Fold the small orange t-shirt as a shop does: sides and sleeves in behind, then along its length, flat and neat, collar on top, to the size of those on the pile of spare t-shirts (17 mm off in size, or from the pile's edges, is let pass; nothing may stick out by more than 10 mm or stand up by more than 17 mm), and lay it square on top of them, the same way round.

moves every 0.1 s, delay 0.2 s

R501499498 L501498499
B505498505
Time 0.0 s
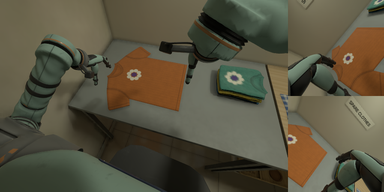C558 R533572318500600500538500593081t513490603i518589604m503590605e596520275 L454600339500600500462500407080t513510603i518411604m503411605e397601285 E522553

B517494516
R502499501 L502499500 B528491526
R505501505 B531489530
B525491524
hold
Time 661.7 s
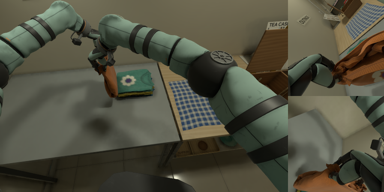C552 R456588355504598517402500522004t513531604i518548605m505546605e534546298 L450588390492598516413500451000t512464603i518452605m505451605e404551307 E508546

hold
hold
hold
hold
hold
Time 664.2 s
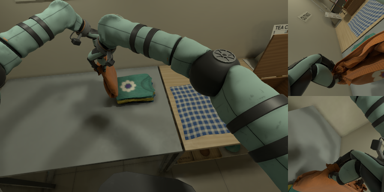C551 R456587355504598518402500522003t514531604i518548605m507546605e535545300 L450587390491598517413501451000t512464603i518452605m505451605e403551308 E508546

hold
hold
hold
hold
R502498497
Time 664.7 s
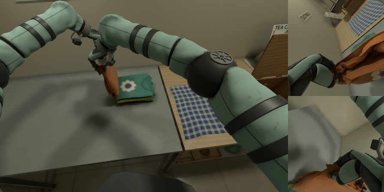C552 R456588355504598517402500522003t514531604i518548605m507546605e535545298 L450588390492598516413500451000t512464603i518452605m505451605e404551306 E508546

hold
hold
hold
hold
hold
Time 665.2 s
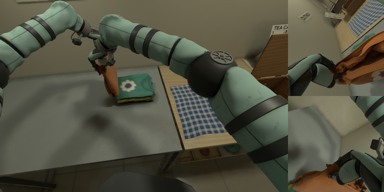C552 R456588355504598517402500522003t514531604i518548605m507546605e534546298 L450588390492598516413500451000t512464603i518452605m505451605e404551307 E508546

hold
hold
hold
hold
hold
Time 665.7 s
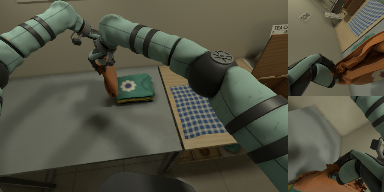C552 R456588355504598517402500522003t514531604i518548605m507546605e534546299 L450588390492598516413500451000t512464603i518452605m505451605e404551307 E508546

R501500497 L501500498
R501503497 L501502498
R502506497e498501500 L501505497
R502507497e499500500 L501508497
R502509497e499503500 L502509498
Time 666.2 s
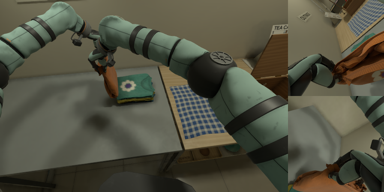C552 R456589355504598517402500522003t514531604i518548605m507546605e535546299 L450589390492598516413500451000t512464603i518452605m505451605e403552307 E508546

R502510497e499505499 L502510498
R502509497e499506499 L501510498
R503509497500499500500e499507500 L502508497
R503508498500499501500 L503507498
R505506498 L504506499
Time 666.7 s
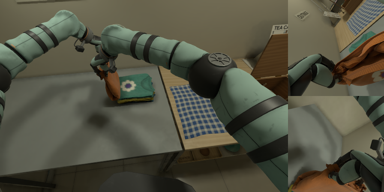C552 R456595355504598517402500522003t514531604i518548605m507546605e535548299 L451595389491598516413500451000t512464603i518452605m505451605e403555306 E508546

R508505499 L507505500499500501500
R511504499500500501500 L511505500
R514504499 L513504500
R515504500501500501500 L514503500
R514504499 L514503500500500501500
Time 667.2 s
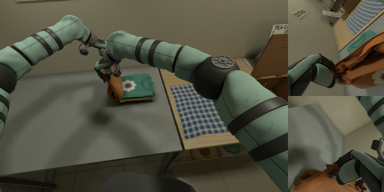C552 R460599355502598517402499521003t514531604i518548605m507546605e541550300 L454599390491598515413499451000t512464603i518452605m505451605e406557308 E508546

R513504499500500501500 L513503500
R512503500 L512504500
R512504500500500501500 L511504500
R512504499 L512503500500500501500
R513503499500500501500 L512503500
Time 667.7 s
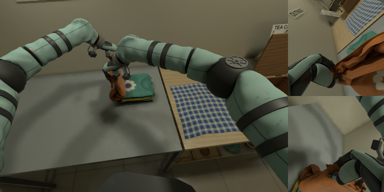C552 R466602356501598518402497522003t514531604i518548605m507546605e549552302 L460602391490598515413498451000t512464603i518452605m505451605e410558310 E508546

R513504499500500502500 L512504499i498523488
R512504500 L512504499
R511504500 L511504500500500501500
R511504499500500501500 L511504500
R511505499 L511504500
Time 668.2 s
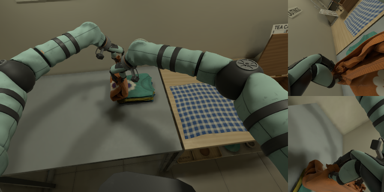C552 R472606357499598518402495522003t514531604i518548605m507546605e555554302 L467605391489598514413497451000t513464603i518452605m505451605e415559312 E508546

R511505499501500502500 L511505500499500501500
R512505500e509505499 L511505500
R511505500500500501500e507504499 L511505500
R511506499500500501500e507507499 L510505499500500501500
R510507499500500502500e508509499 L510506499
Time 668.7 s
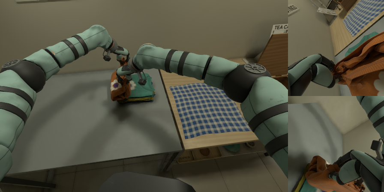C552 R478609358496598519403492522003t514531604i518548605m507546605e561557302 L472609392487598513413495451000t513464603i518452605m505451605e420561314 E508546

R510506500 L510505500
R511506500501500501500 L511507500500500501500
R510506499501500502500 L510506500
R510507499 L510506499500500501500
R510507499500500501500 L508507499
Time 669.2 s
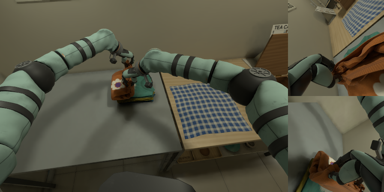C552 R483614358493598520403489522003t514531604i518548605m507546605e566560302 L477614393486598512413494451000t513464603i518452605m505451605e426563315 E508546

R509507499 L509507499500500501500
R509507500500500502500 L509507499
R509507500501500502500 L509507499500500501500
R509508499501500502500 L508508500
R509508499 L508507499500500501500
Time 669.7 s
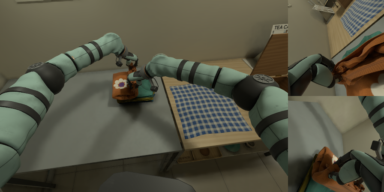C552 R488619359491598520403486521003t514531604i518548605m507546605e570565300 L482619393485598512413492451000t513464603i518452605m505451605e432565316 E508546

R508507499500500501500 L508507499
R508508499500500501500 L508507499500500501500
R508507499 L508507499
R508507499501500501500 L507506499
R506506499 L506505499
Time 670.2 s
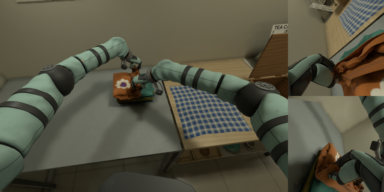C552 R492624359488597520404484521003t514531604i518548605m507546605e573569299 L486624394483598511413490451000t513464603i518452605m505451605e438567316 E508546

R505504499500500501500 L505504499500500501500
R504503499 L504502498
L502501498
R501500499
hold
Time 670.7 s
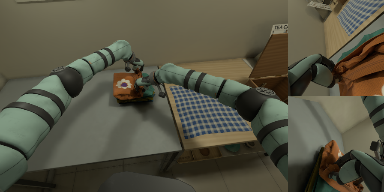C552 R495627360487597521404483521003t514531604i518548605m507546605e574572298 L489627395482598511413490451000t513464603i518452605m506451605e443568316 E508546

hold
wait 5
R500499498500500499500 L501499498500500499500
R500500498500500497500
R500502498499500496500 L501500498501499498500
R500502498499500495500 L502501499501499497500
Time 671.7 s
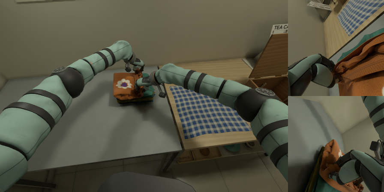C552 R495627360488597521404484521004t514531604i518548605m507546605e573572298 L489628395483598511413490451000t513464603i518452605m506451605e443569316 E508546

R499502498499500494500 L502502499501500497500
R500503498499500494500i498476487 L501502499501500497500
R501502499499500496500 L501501499501500498500
R500502498499499497500 L501500498501500499500
R500502498 L501499498501500499500
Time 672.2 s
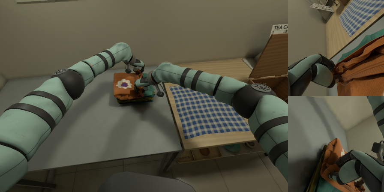C552 R495629360497598519403493521004t514530604i518547605m507546604e570569300 L490629395487598512413495450000t513464603i518452605m506451605e443570316 E508546

Rt505537479 L500499499
hold
hold
R502501498500500499500t504536479 L501499499501500499500
R502501498499500497500t503529486i499482491m497492496 L502499499501500498500t504477488i498518492m499510495
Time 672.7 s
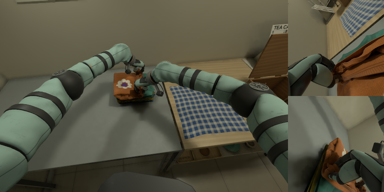C552 R495629360498598518402495521003t513530604i518547605m507546604e569569300 L490629395488598513413496450000t513464603i518452605m506451605e442571316 E508546

R502501498499500496500t501512495i500494497m497498499 L502499500501500497500t501493497i499506497m498504498
R503501499499500497500t499500500i500502500m497502501 L502499500502500497500t500506501i499498500m498499500
R504500499499500497500t500495500i501506500m498508501 L502498499502500497500t500510502i499494500m498496500
R504500498499500496500t500498500i500503501m499506501 L503498500502500497500i499496501m499497500
R503500498500501496500t501494499i500507500m499510500 L503498500502500497500t500512501i500493500m500494500
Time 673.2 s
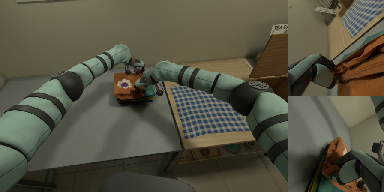C552 R496629360503599517402500521009t512527605i518550605m504548605e569567300 L491629396493599515413502450006t513469604i518450605m503450605e441572315 E508546

R503500498500501497500t501498499i500504500m500506500 L502498499502500497500t500508500i500498500m500498500
R503499498499500497500t501493499i501508499m500510500 L502498498502500497500t500511500i500495500m500495500
R503499498499500496500t500497500i501506500 L502498499502500497500t500506500i500498500m500498500
R502500499499500496500t500495500i501509500m500510500 L502498499502500497500t500509499i500495500m500494500
R502500499499500497500i500508500m500509500 L502498499t500505500i500497500m500497500
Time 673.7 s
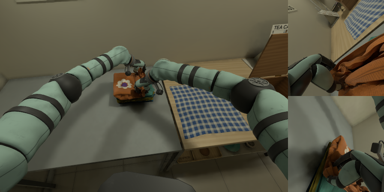C552 R498629359510598515403506522025t513521604i518558605m503559605e568565301 L493629397499598519414508450025t513482604i517443605m503444605e440573315 E508546

R502500498500500497500t500495500i500509500m500509500 L502498499502500498500t500508499i500494500m500494500
R503500498500500497500t500495500i500509500m500508500 L502498499502500497500
R502499498499500496500t500495500i500509500m500507500 L502498500502500497500t501507500i500494500m500494500
R502500499499500496500i500508501m500505501 L501499500501500497500
Li500498500
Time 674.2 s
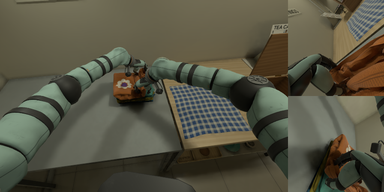C552 R499629359515598514403512522040t513515604i518566604m503569604e566564301 L494629398503597522414514451040t513490604i518437605m503437605e439575314 E508546

Rm500501501 L500499498t500501500
Ri500504501m500500501 L500499498501500500500t500499500i500501500m500501500
R500501499i500503501m500499501 Lt500491500i500505499m500503499
Rm500498501 Lt501484499i500508499m500505499
Ri501503500m500498500 Lt501482498i500510498m500505499
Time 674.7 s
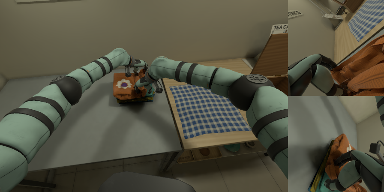C552 R499629359517598514403513522043t513513604i517568605m503569605e566563302 L494629398505597523414516451041t513490604i518436605m503435605e439575314 E508546

Ri501503500m500498500 Lt500488498i500506499m500504499
Rm500498500 Lt500496500i500503500m500504500
Ri500503501 Lt499501501
Lt499503501i500500501
Ri500502501m500499500 Lm500501501
Lm500501501
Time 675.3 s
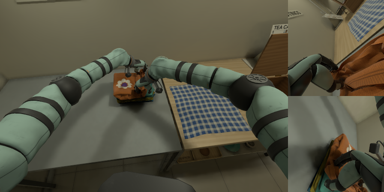C552 R499629359517598514403513522040t513513604i518566606m503566606e566563302 L494629398505597523414516451021t513477604i518445605m503442605e439575314 E508546

hold
Ri501503500 L501498498t500501501
R502501499 Lt500502501m500501500
R503501499 L502498499500500499500
R504501499500500499500m501500499 L504498499t500501500
R506501500i500501500e499498500 L505498498501500499500m500501500
R508501500500500498500m500500499 L506498498501500499500
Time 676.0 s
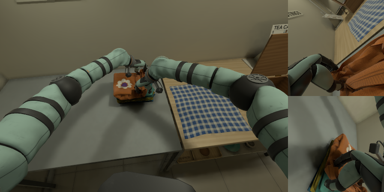C552 R500628359517598514403513522040t513513604i518567606m503565606e566563301 L495629398506597523414516451022t513479604i518445605m503444605e440575314 E508546

R509500500m499500500 L507498499501500498500
R510500501500500498500i499498500 L507498500501500498500
R510501501i499497500 L508498499501500498500
R509501501i499496499 L508498499501500498500
R509500500i500495499 L507499499502500498500
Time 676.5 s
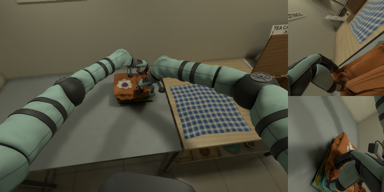C552 R503629360518597514403515521041t513513604i518569606m503565605e569562302 L499629398509597524415520451022t513480604i518445605m503444605e443576314 E508546

R510500500500500498500 L508498499502500498500
R509500500i500497500 L508498498501500498500
R508499499 L507498498501500498500
R508499499 L507498498502500498500
R508499500499500499500 L508498498502500498500
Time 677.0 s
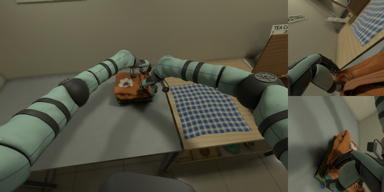C552 R508629360520597514404517521039t513513604i518564605m503565605e571562301 L503629399512596526416524452023t513480604i518445605m503444605e446577313 E508546

R508499500i501500500 L507498498501500498500
R508499500500500499500 L507497499501500498500
R509499500i501501501 L508498498501500498500
R509498500 L508498498501500498500
R509498500500500499500 L508497498502500498500
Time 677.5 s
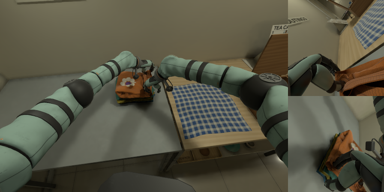C552 R512629361521597513404518521039t513513604i518565605m503565605e573562301 L507629399516595528417528453023t513480604i518445605m503444605e450577313 E508546

R508499500i499499500 L507497498502500498500
R507499499500500499500 L505497498501500498500
R506498499i499498500 L504496498
R505497499 L504495497501500499500
R504496499500500499500 L503494497
